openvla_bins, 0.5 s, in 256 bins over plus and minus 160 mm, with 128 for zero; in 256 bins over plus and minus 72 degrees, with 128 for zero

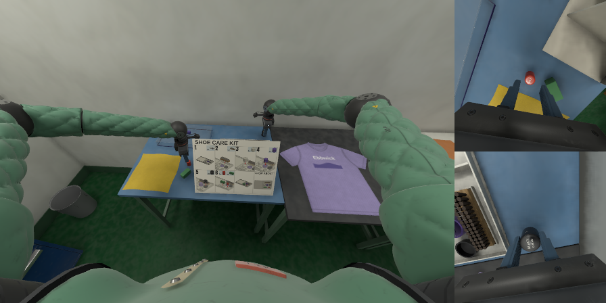R 269 -140 1096, 0 66 75, 5 -75 66, 36. L -240 33 897, 0 66 75, 21 73 -65, 40. Base. Head 0 48. Camera 772, 0 -66 -75

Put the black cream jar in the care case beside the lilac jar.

125 156 67 128 128 128 0 128 128 128 128 128 128 93 128 128 128 128 128
